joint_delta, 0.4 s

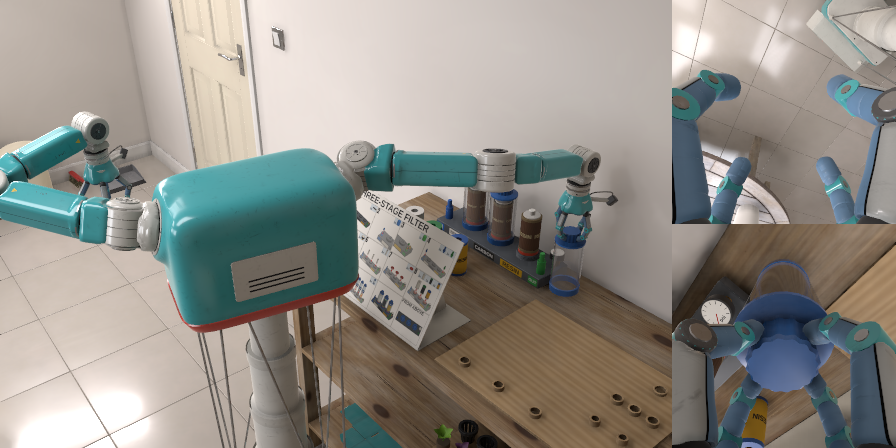R joints 108 147 -132 52 -77 78 3, -91 -821 200, 0 0 -100, -18 98 0, 41, tips 0 -27 122, 26 0 122, 0 27 122, -28 0 122. L joints 76 79 -53 125 -73 98 -31, 354 294 347, 0 0 -100, -9 -100 0, 80, tips 0 46 123, 47 0 123, 0 -47 123, -46 0 123. Torso joints 582. Base. Camera -1408 338 1259, 80 -30 -52, -38 -92 -5

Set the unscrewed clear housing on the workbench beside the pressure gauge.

R550498447469497478482487t500502499i496500498m500495498r505500498 L502496499501500501505500t500499500i500500500m500500500r500500500 B500500500
